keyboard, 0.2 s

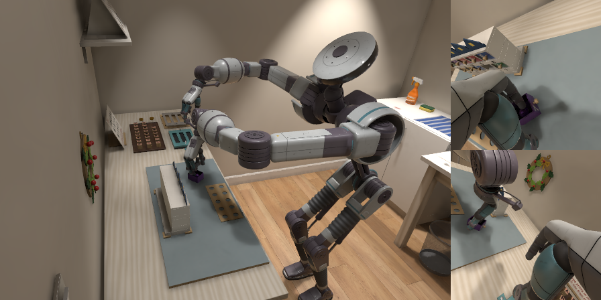R -153 702 1529, -4 100 -6, -60 -8 -80, 36, tips 22 19 153, 21 97 155, 9 55 93. L -91 848 1269, 27 95 14, 47 -26 84, 37, tips 21 -19 153, 21 -99 155, 9 -54 92. Base. Camera 909, 3 51 86, 100 -5 0

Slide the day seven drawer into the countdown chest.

R> x1 L> r2 x1 index 0 1 0
